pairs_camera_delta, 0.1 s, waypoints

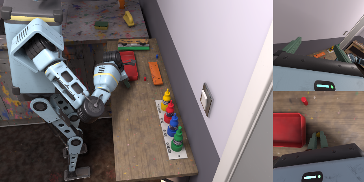R -49 -37 1481, 35 60 72, 34 63 -69, 12. L -74 -602 1524, 83 45 -33, -53 46 -71, 110. Base. Camera 1898, 0 -74 -68

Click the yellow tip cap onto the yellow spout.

R: position x=+1 y=-1 z=-1 rotation rx=+0.0 ry=-0.2 rz=+0.2 grip=-12 | L: position x=+0 y=+1 z=-1 rotation rx=+0.1 ry=-0.1 rz=+0.1 | base forward=+0 left=+0 turn_left=+0.0
